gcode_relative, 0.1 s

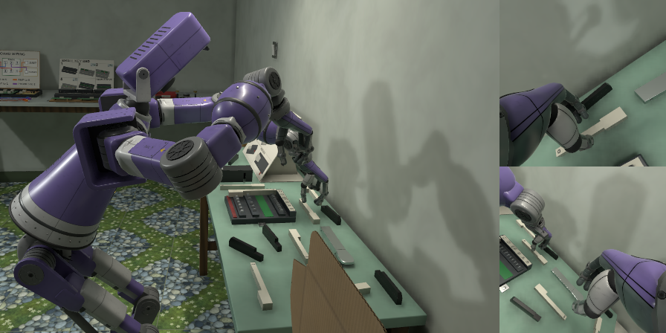R 503 -231 1092, 0 0 -100, 97 24 0, 26, tips 15 26 124, 24 68 126, 6 67 125, -10 40 66. L 658 10 873, -16 0 -99, -99 -1 16, 29, tips 15 -24 124, 24 -69 125, 6 -69 125, -10 -40 66. Base. Camera 191 -1229 1415, 19 93 -32, 98 -18 5

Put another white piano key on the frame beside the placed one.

T1 G91 G1 X0.0 Y0.0 Z0.0 A0.0 B0.0 C0.0 S26.3
T2 G91 G1 X-0.7 Y-0.6 Z-6.9 A0.0 B0.0 C0.0 S29.5
